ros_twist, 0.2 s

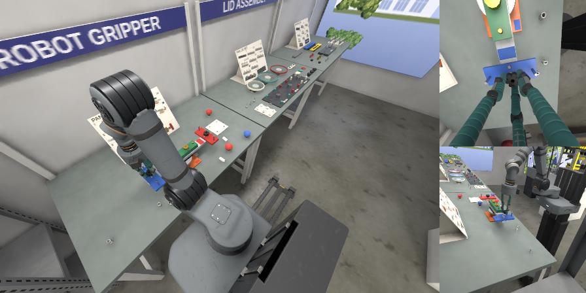R 491 63 151, 1 -1 -100, -83 -56 0, 28. Base. Camera -7 113 794, 44 -47 -77, -73 -69 0

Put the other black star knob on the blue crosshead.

twist: {linear: {x: 0.017, y: 0.050, z: -0.007}, angular: {x: 0.00, y: 0.04, z: 0.67}}
gripper: {position: 0.018}
cmd_vel: {linear: {x: 0.000, y: 0.000}, angular: {z: 0.00}}
